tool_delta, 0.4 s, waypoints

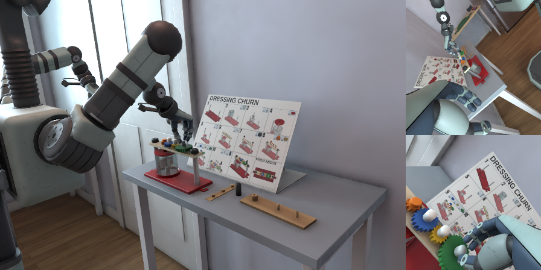R -88 303 1034, 4 100 4, 72 -5 70, 15, tips 11 24 105, 21 52 106, 5 51 105, -9 36 47. L -460 240 1335, 1 100 0, -81 1 59, 25, tips 13 -20 104, 20 -58 105, 5 -58 105, -8 -34 55. Base. Camera 469, -2 27 96, 100 7 0

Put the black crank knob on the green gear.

R442512496500500501515t501494500i500508500m500508500r501498507 L501500500500500500499t499500500i500501500r500500500 B500500500
